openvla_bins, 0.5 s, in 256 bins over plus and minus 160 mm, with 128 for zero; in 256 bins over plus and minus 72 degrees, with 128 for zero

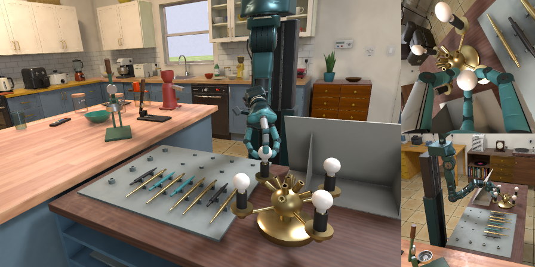R 191 56 777, 1 93 -36, 8 36 93, 35, tips 0 -27 152, 21 12 152, -23 13 152. Base. Camera 481, -6 -95 -31

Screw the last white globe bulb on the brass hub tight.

128 128 128 127 131 129 68 128 117 131 138 134 132 115 135 133 128 128 128
